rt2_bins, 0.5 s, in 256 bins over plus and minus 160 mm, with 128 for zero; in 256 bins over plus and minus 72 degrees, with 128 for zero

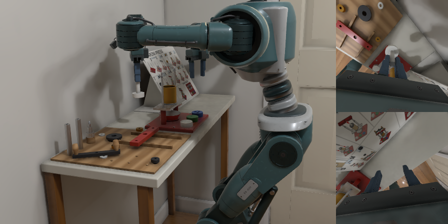R 348 -370 152, 0 0 -100, -48 -88 0, 59. L 469 33 201, 1 0 -100, 49 -87 0, 15. Base. Camera -170 1353 455, 35 -90 -26, -93 -36 -3

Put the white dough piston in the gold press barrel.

0 128 128 128 128 128 128 118 73 66 159 128 128 126 255 128 128 128
